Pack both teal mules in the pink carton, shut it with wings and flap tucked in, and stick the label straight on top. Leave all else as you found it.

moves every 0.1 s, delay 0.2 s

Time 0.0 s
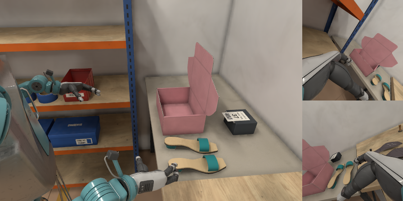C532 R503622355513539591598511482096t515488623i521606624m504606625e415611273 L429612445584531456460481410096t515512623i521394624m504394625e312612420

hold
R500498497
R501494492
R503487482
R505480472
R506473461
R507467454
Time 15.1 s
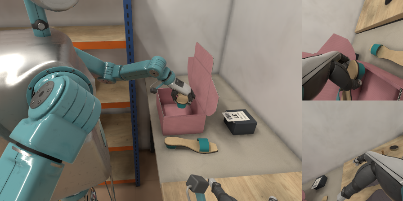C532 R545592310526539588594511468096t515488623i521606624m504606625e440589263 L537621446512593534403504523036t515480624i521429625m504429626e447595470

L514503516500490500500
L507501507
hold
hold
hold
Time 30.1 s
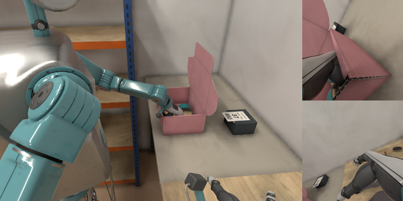C532 R545591313523540589596507473096t515491624i521603625m504603625e441590263 L527660455486595528401488490035t516479624i521427625m505431625e442603465

R509497544494479482500t500502500i500499500m500499500 L500485500t500502500i500498500m500498500
R509497544494479482500t500510501i500494501m500496500 L501474501498500500500t500505500i500495500m500492500
R509496544493479482500t500503500i500498500 L501464501497500500500t499510500i500490500m500487500
R509496544493479482500t500504500m500495500 L502456501t499509500i500491500m500486500
R508497545494479482500t500501499i500498499m500495500 L503453500498500500500t499506500i500496500m500490500
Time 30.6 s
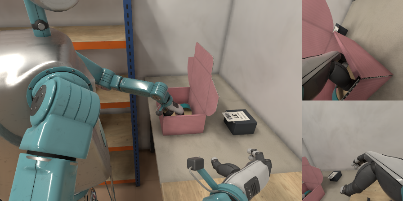C532 R549590335503545589597476509072t515504625i521590626m504591625e460596264 L527654455486595529401488490043t517483624i521423626m504427625e443601467

R508497545494479482500t500507500i500497500m500497500 L504450503498498499500t499500500i500501500m500498500e510481511
R509496545494479482500t501519498i500489499m500494499 L503448507497496498500m500503500
R509496545493479482500t500499500i500499500m500499500 L501447515495492495500
R508496545493479482500t500495500 L500449522492488491500t500499500i500501500
R507496545494479482500 L500451530490484488500
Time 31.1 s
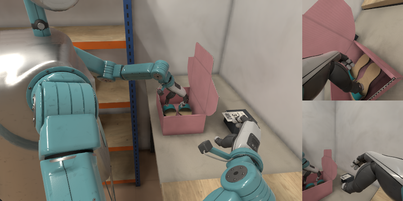C532 R553589358487557581573451547054t516515624i521583625m504584625e485597270 L529629456487596524401490488059t515490624i521417626m504415625e446593473

R507496546494479482500m500501500 L500452535488482486500
R508496546494479482500 L502456540488481485500
R508496546493479482500 L505461543488480485500
R507496546493479482500 L511467547487480484500
R507496546494480481500 L515471551487480484500
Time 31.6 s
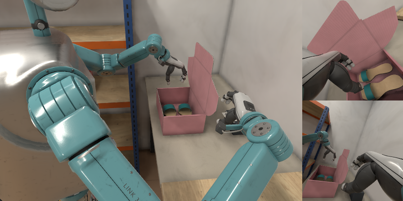C532 R557588381479572566531441574059t515510624i521584625m504584625e510595289 L530603471505600505408506461057t515489624i521418626m504417625e442588480

R507496546494480481500 L519476554488480484500
R506496546494479482500 L522479555488480485500
R506495546493479482500 L524483552489481485500
R507496546493480482500 L527487546490483486500
R507496545494480482500 L532494535492486489500
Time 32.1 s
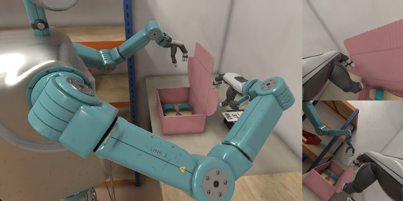C532 R560587404483585550481448583059t515510624i521584625m504584625e527585318 L539588497533594488432515428057t515489624i521418626m504417625e443584483

R506497542494481483500 L535500524494489491500
R504498533495485486500 L529504513497493494500
R503499522497490490500 L520504507499495496500
R502499510498495495500 L510502503
hold
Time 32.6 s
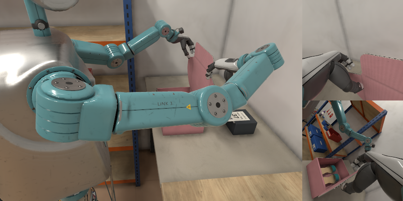C532 R564585426494593536440468574059t515510624i521584625m504584625e531562350 L555585514552584485453514413057t515489624i521418626m504417625e454576478

L501500499500500500500
hold
hold
R500508500 L501508500500501500500
R500517500 L502517500500503500500
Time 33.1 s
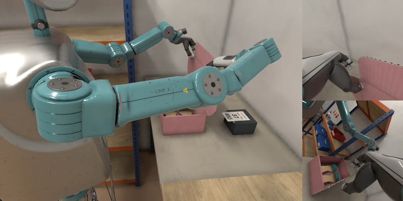C532 R564585428497594534436472571059t515510624i521584625m504584625e529556355 L558586515554583486455514412057t515489624i521418626m504417625e456575477

R501528500 L503528500500505500500
R501532500 L503532500500506500500
R500524500500505502500 L502524500500502500500
R500511500500511503500 L502511500500495500500e500503499
R500503499500515505500 L501503500500489500500
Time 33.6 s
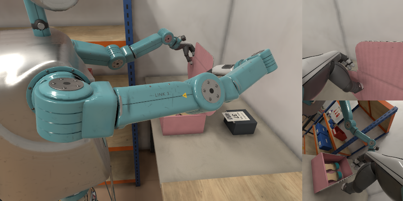C532 R565595428497594534436472572059t515510624i521584625m504584625e529560355 L559596515553583482449514415057t515489624i521418626m504417625e455578476

R499501499500517506500 L499500501500486500500
R496500500500519504500 L497500501499485498500
R492500501500520502500e499526469 L496501500499485497500
R489500501500520501500t500499500 L494501500498484496500
R488500502501520500500 L494501500498484496500
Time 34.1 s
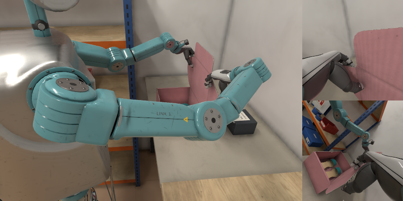C532 R564598428499594534459469586059t515510624i521584625m504584625e529575344 L559599515556582491466514407057t515489624i521418626m504417625e455580474

R488500503501520500500 L494501500498484495500
R488500504500520500500 L494502499498483495500t501499500
R489500505500520501500 L494502499498483495500t502498500
R490500506501520501500t503501500m499500500 L495503499498483496500
R490500506500520500500 L495503499499482495500t503494500i500503500m499502500
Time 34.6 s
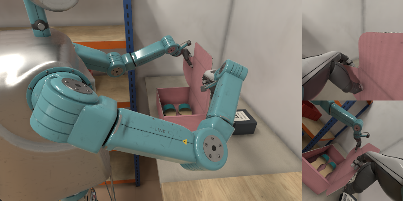C532 R559598429511594532492469595061t513509624i521584625m505585625e527584332 L556598516563577506494512401058t513490624i521418626m505417625e456585470

R490500507500520500500 L496503498499482495500t503490500i500506500m499503500
R491500508500520500500 L495503497499484495500t504490500
R492499509500520500500t504501500m499499500 L495503495499486496500m499504500
R493499509500521500500t504501501 L492503491499493498500m499504500
R494499510500521500500 L490502487499500499500t502500500m499503500
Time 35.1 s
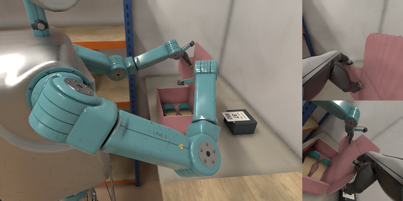C532 R554598432521594527525468591061t514509624i521584625m504585625e524589333 L553599515565572523524510403049t512485624i521422626m505419625e459587464

R494500509500520500500t503502501 L489502486499504500500t500505500i500497500m499501500
R495500509500520500500 L491502486500505500500t500508500i500494500m499497500e485511508
R496500510500520500500t501501500i500499500 L492501486500506500500i500495500e485507513
R496500514500519500500t500504500i500497500m500499500 L492501485499507500500m500497500e484506513
R493500525500512500500t500509500i500494500m500497500 L490501479499509500500e483511509
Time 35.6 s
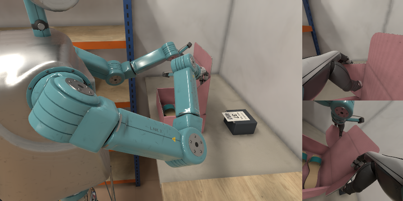C532 R551598436529594518556468577061t516508625i521584625m504584625e519592344 L549599509567570524526509404050t515485624i521421626m504419625e455592464

R491499532t501513499i500493499m500496499 L489500475500510500500m500501500
R494497516t501500499i500503500m500502500 L494498487m499503500
R499494493m500503500 L501494504500499501500
R504487477500499499500t501494500 L503486515500493500500m500503499
R505481473500496500500t501496500 L501479518500492500500i499502499
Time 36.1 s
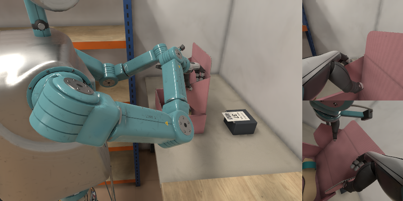C532 R548597447531594512569469565050t515515624i521578625m504581625e515590358 L544599501569570515513509401059t515489624i521415626m504415626e447597468

R503479479499490500500 L496478517500493500500m501503499
R502482485498485499500t501499500e517490478 L494480513500495500500i500499500m500503500
R503484488500486500500t501500500e516489478 L496482507501498501500i501499500
R505486486504491503500t500502500 L498484502503501503500m500501500
R508486482508499506500 L500484494505506505500m500499500
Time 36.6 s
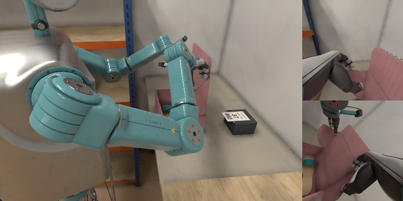C532 R549589436531594515559468574062t515507624i521584625m504584625e520589348 L543590508567571522523508403056t515489624i521418625m504418625e451591469

R510487478511506508500 L501485487507511506500m500498500
R512489476513510509500 L503486483508513507500
R512492477514512510500 L503486481508513508500
R511495481514512510500 L503485481508513508500e499493508
R510499485513511509500 L502485483508513507500
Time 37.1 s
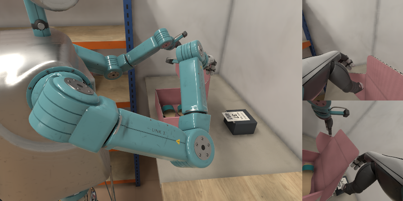C532 R553582427522593530563463569060t515509624i521584625m504584625e523590338 L543582505564574521510519402057t515489624i522418625m504418625e452589472

R509502488513511509500 L502486484508514507500
R509504489514511509500 L503485484508514507500
R509506490514511509500 L503485484508513508500
R509507491513511509500 L503485484508513508500
R509509493513511509500 L502485484508513507500
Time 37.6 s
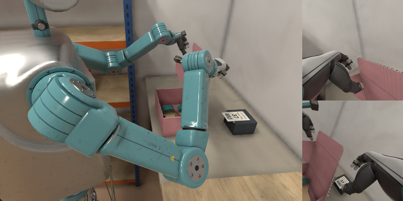C532 R558581420514586549581462544060t515509624i521584625m504584625e518598332 L545575495558580518483534407057t515489624i522418625m504418625e452585475

R509511495513511509500 L502485484507513507500
R508514496513511509500 L502485484507513507500
R507515498512510508500 L503487485507512507500
R505513500509508506500 L502490489506509505500
R503508501506505504500 L501494493503506503500
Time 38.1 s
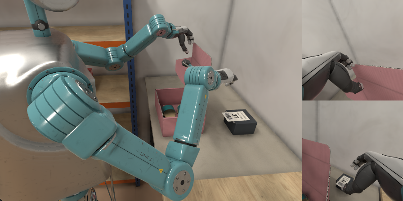C532 R563586417512574566593469518060t515509624i521584625m504584625e510606331 L546567487551585517457542420057t515489624i522418625m504418625e453579477

R501504501 L500497497501503502500
R500502501501501500500
hold
R500500500
hold
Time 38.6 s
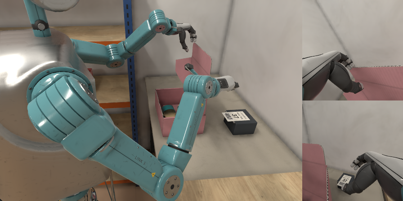C532 R564589417513568572596474508060t515509624i521584625m504584625e505610332 L546564483547586517447544427057t515489624i522418625m504418625e454577478

L503500498501502500500t500494500i500506500m500505500
L508499494503505502500t500488500i500511500m500511500
L513497489506508505500t500488500i500512500m500512500
L518495484508511507500t500489500i500511500m500511500
L521496481509513507500t500499500i499501500m501500500
L521497481509513507500t501490498i499506499m500503499e511483494
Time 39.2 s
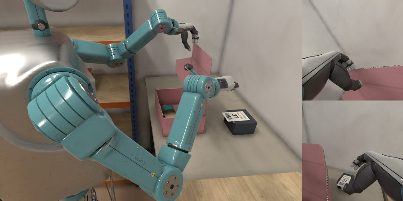C532 R564589417513568572596473507060t515509624i521584625m504584625e505610332 L549564481545587518441545432038t515480624i522427625m504427625e456575477

L517503485507512506500t500499500i500502500m500503500
L513510489505509505500t500498500
L508520493503505503500t500497500i500502500m500501500
L504526497502502501500t501484496i499510498m500504499
L502529500502501499500t500499500i500501500m500501500
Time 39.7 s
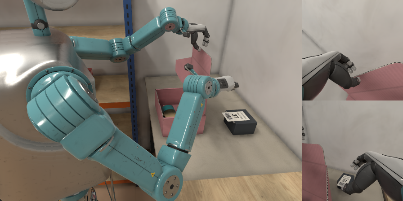C532 R564589417513568572596473507060t515509624i521584625m504584625e505610332 L558565473539590522424545453025t516473624i521434625m504433625e461569474

L502525501502500496500t500493498i500504499m500504499
L503519502504500492500t499509503i501494502m500498501
L505512503507500487500t499506502i500496501
L506508503509500484500
L506505502510500484500
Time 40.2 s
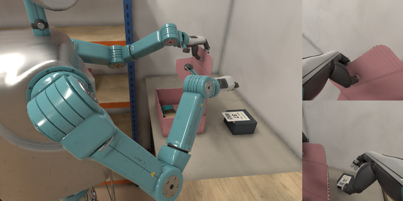C532 R564589417513568572596473507060t515509624i521584625m504584625e505610332 L560577473543587525425550456014t516466623i521438624m504436624e458577473

L505504502510500484500
L504504503509500483500e490516498
L504504503509500483500e491516497
L503504504510500483500e492517494
L502504504510499483500t501498499e493517492
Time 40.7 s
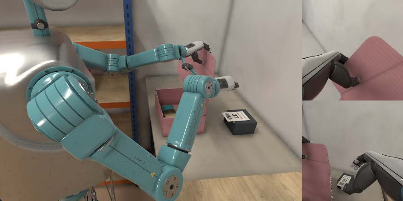C532 R564589417513568572596473507060t515509624i521584625m504584625e505610332 L563578474565565538443576467026t515474625i521432625m504433625e452587473

L500505504510499483500t501497499i500504500e493515492
L498505503510500483500t501495499
L495506503510500483500t500495499i500503500
L492508503510500483500t500491498i500505498m500502499
L489510502509500485500t500487497i500508498m500504499
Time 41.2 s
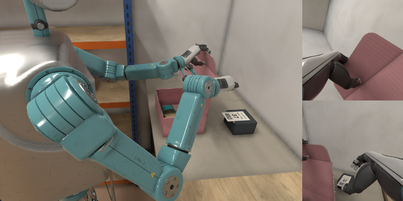C532 R564589417513568572596473507060t515509624i521584625m504584625e505610332 L564578475580537547468593481030t516477625i521430626m504433625e448594469

L486512501507500488500t501483496i499512497m500505498
L483516500505499493500t501482495i499515496m500505498
L482520499503499497500t501489497m500503499
L482523499t500496499i500506499m500501500
L482525499500500499500t499515504i501493503m500496501
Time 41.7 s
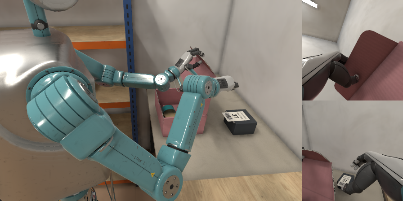C532 R564589417513568572596473507060t515509624i521584625m504584625e505610332 L558581475586512550490599494010t516462621i521436624m504438624e443599469

L501500501500500500500i501492503m500496501
L509491502i501494502
Lm500501500
Lt500502501m500501500
Li500502500m500501500
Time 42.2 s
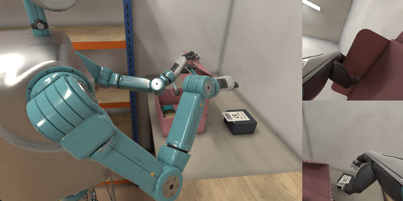C532 R564589417513568572596473507060t515509624i521584625m504584625e505610332 L554584475586510549491599495025t515471624i521431626m504432625e440601470

Li500503500
L500503501
L497507501i499504499
L495511501500499500500i499504499
L495512502i499504499
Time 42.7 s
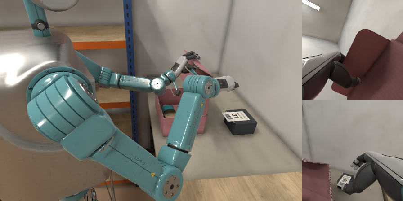C532 R564589417513568572596473507060t515509624i521584625m504584625e505610332 L554584475586511549491599495026t515473625i522431626m504433625e440601470

L493514502
L488519501
L486522501500499500500i500503499m500503499
L487521501m500506499
L491516502i500508498m500507498
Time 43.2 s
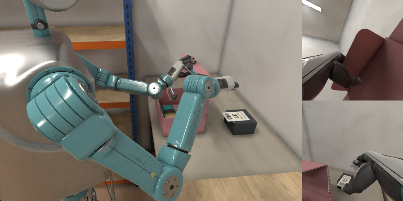C532 R564589417513568572596473507060t515509624i521584625m504584625e505610332 L549590474586510550491600495029t515473625i521430626m504428626e437603470

Li500509498m500508498
Li500510498
Li500510498m500507498
Li500510498
L500505502i500510498m500506498
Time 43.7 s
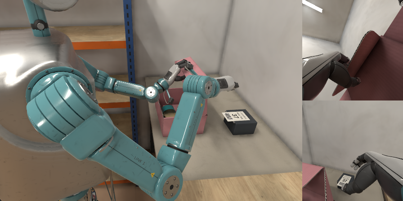C532 R564589417513568572596473507060t515509624i521584625m504584625e505610332 L546594474586509550492600495027t515473625i521431626m504432626e434605470

Rt500496500i500504500m500504500 L498504502t500504500i500505498m501500498
Rt500490500i500510500m500510500 L494501501t500510500i500498499m501494499
L488496500t500515500i499489499m501484499
L479491500t500518500i499482500m500484500
L470489501t500519499i499477499m500479499
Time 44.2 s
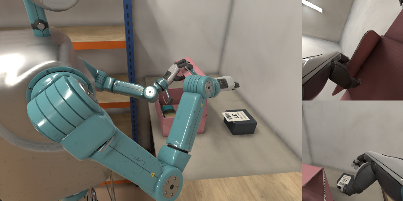C532 R564589417513568572596473507072t515503624i521591625m504590625e505610332 L545594474586510550491600495035t515479625i522429625m505429625e432605470

R500500499 L461491501t500519500i499476499m500476499
L456496502t500518499i500481499m500473496
R500500499500499500500 L455499505498499499500t500513498i501489499m500477497e462496515
L462501507495499499500m499493501
L475501510491499499500m499503503
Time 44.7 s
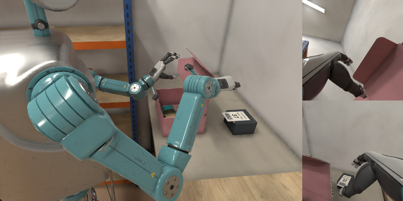C532 R564589417513568572596473508080t515499624i521594625m504594625e505610332 L526590474586511550490599494096t515507624i521395624m505393623e417606476

L487500513487498499500m500507503
L496499515484498499500
L501499516482498500500
L502499516481498500500m500501500
R500500499 L502499516481498499500
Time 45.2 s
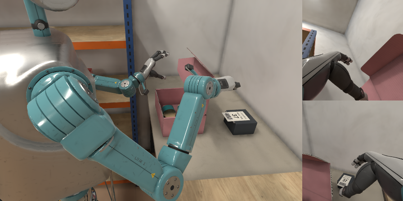C532 R564589417513568572596473508080t515499624i521594625m504594625e505610331 L517590480585521549492596473096t515512623i522394624m504393625e407605479

L503498516482498499500
L503498516482498500500
L503498516482498500500e506497503
L503499517482498499500e506497503
R500500500500499500500 L503499518482497499500e506497503
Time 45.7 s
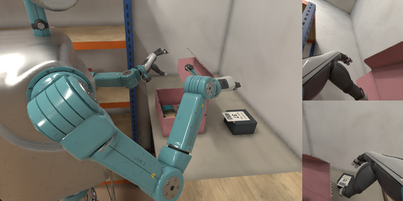C532 R564589416513568572596473508080t515499624i521594625m504594625e505610331 L518590489583536542494582442096t515512623i522394624m504393625e408606479

L504499517481498500500
R500500499 L506499518481498500500
L510500520482498500500
L515502522482498500500
L520502523482498499500
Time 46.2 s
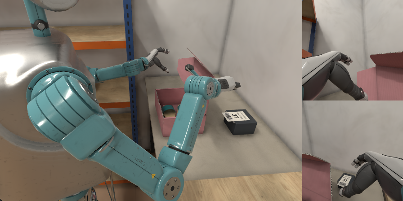C532 R564589416512568572596473509080t515499624i521594625m504594625e505610331 L521590498582547531497558418096t515512623i522394624m504393625e412604480

L524502525482498499500e525491502
L527503526482498500500e528488503
R500500499 L528503527482498500500e529486501
L526503524484498500500e527487500
R500500499500499500500 L519502518489499500500
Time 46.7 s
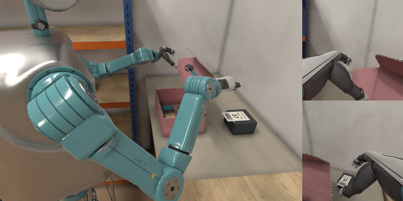C532 R564589416512568572596473509080t515499624i521594625m504594625e505610331 L533592510582555516501528404096t515512623i522394624m504393625e424600481

L511502511493499500500
L505500506
hold
L500500500
hold
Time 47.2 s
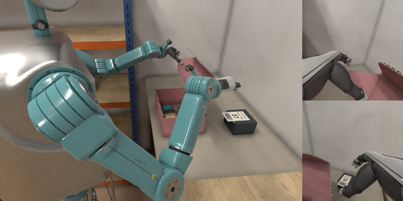C532 R564589416511568572596473510080t515499624i521594625m504594625e505610330 L540593517582557509502513401096t515512623i522394624m504393625e433596481

hold
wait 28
R506499500500500501500 L504500500500500502500
R511498500501500502500 L509499501499500505500
R515501503501500502500 L517501503499500506500
R514506508501500502500 L523506505499500507500
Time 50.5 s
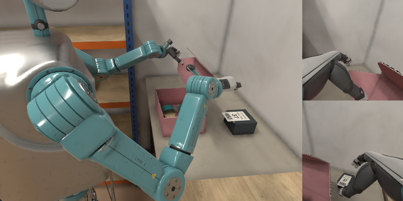C532 R565589416511568572596474510080t515499624i521594625m504594625e506610330 L541593516581558509502513401096t515512623i522394624m504393625e434595480

R507514515500500502500e502497506 L526517505
R500519520e502498502 L525525504
R492517521500496500500e502499501 L516522496498496500500
R487510521500492500500e501499502 L506512486496492499500
R483503520500489500500e503497503 L494501476496489498500
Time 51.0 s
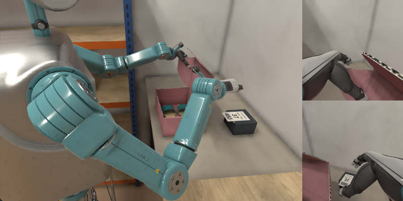C532 R569595423508568573597477510080t515499624i521594625m504594625e508607332 L553600519576564509502511401096t515512623i522394624m504393625e445590477

R481500521500486500500 L485497470496488498500
R481500523500485500500 L481497467497490499500
R483501525501484500500 L480499466499493499500e492516490
R484501527501484500500 L480503469500496498500e487517493
R486501527500485500500 L480505473501497497500e485517493
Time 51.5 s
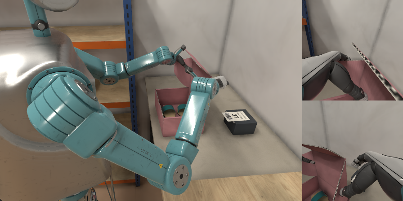C532 R560597434492568573592477532080t514499624i521594625m504594625e510605334 L547601505575563518519505402096t515512623i522394624m504393625e447595470

R489501522500489500500 L484506480501498497500
R494500515501493500500t502501501e508490505 L489505487i499502501
R498500507 L495503494
R500500502500499500500t503502501 Li498503501
L500501499i498504501
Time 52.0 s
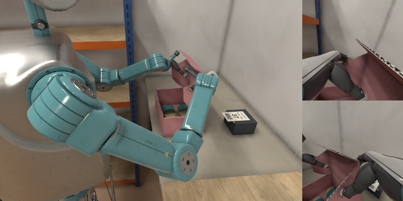C532 R554597445477568570583476550081t513498624i521594625m504594625e514600339 L539602495577560522523505403096t515512623i522392623m504393625e441603466

Rt503502500
hold
Rt503502500
hold
Rt503502500
Li500503500
Li500504501
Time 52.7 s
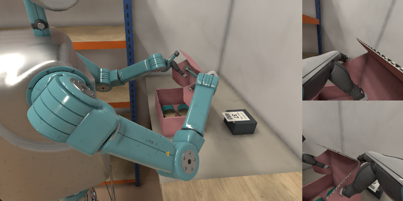C532 R554597445477568570583476551080t515499624i521594625m504594625e515599339 L539603494577560522523505403096t515512623i521395624m504393625e441603466

Rt503501501 Li500505501
Li500507502
Rt503500501 Li499508502
Li499508502
L500500500i499507502
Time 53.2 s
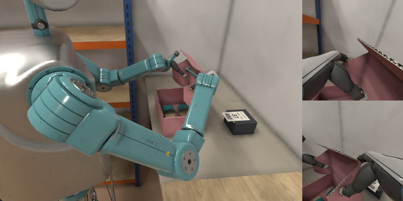C532 R554597445477568570583476551079t515500625i521594625m504594625e515599339 L539603494577560522523505403096t515512623i521399625m504393625e441603466

Rt502500500
Li500504501
Li500501500
Li501499499
Rt501500499
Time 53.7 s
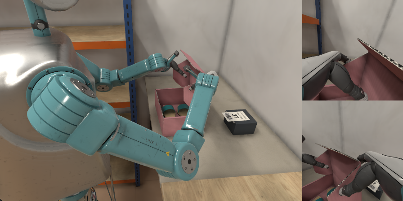C532 R554597445477568570583476551079t516499625i521594625m504594625e515599339 L539603494577560522523505403096t515512623i520407627m504393625e441603466

Li501497499
hold
Li499500500
Li499502501
Li499503501
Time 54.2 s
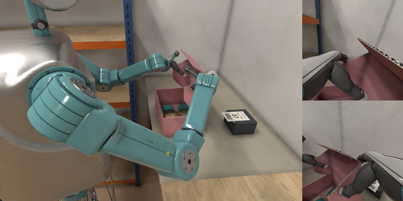C532 R554597445477568570583476551080t516499624i521594625m504594625e515599339 L539603494577560522523505403096t515512623i521403626m504393625e441603466

Rt501501500
Li500503501
Rt500501501
hold
hold
hold
